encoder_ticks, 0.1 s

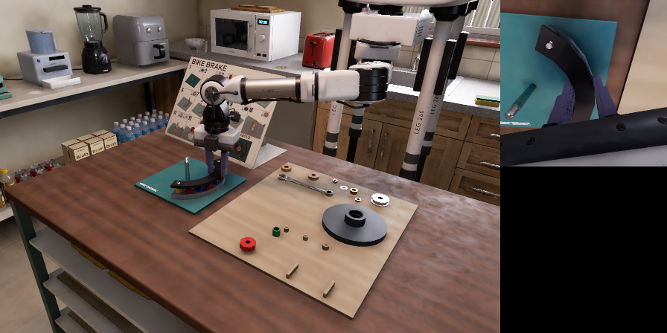R joints -21 99 97 87 81 84 -82, 770 -215 59, 1 1 -100, -29 96 0, 28. Torso joints 662. Base. Camera 1441 361 536, -73 -51 -46, -58 81 2
1811,3180,3153,3037,2966,3000,1115,28,662,0,0,2048

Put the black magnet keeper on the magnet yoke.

1811,3177,3155,3037,2968,2997,1119,1,661,0,0,2048
